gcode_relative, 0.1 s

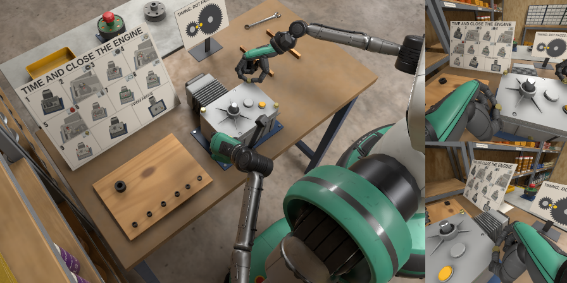R 516 -96 1004, -30 49 -82, 86 50 -1, 3, tips 17 34 106, 18 60 109, 7 44 68, -9 40 60, -21 40 54. L 391 91 1003, 29 -50 -82, -86 -50 0, 1, tips 17 -35 105, 18 -59 109, 7 -43 67, -10 -40 59, -21 -40 53. Base. Camera 5 471 1926, 39 -32 -87, -63 -78 0

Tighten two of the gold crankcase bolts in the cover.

T1 G91 G1 X-0.3 Y0.3 Z-0.2 A0.0 B-0.2 C-6.8 S0.0
T1 M100 (middle) 0.0 0.0 -1.0
T1 M100 (ring) 0.0 0.4 -1.6
T2 G91 G1 X-0.6 Y-0.2 Z-0.1 A0.0 B-0.1 C-7.0 S0.0
T2 M100 (index) -0.3 0.8 -1.0
T2 M100 (middle) 0.0 0.0 -0.9
T2 M100 (ring) 0.1 -0.9 -1.2
T2 M100 (little) -0.3 -0.8 -1.2
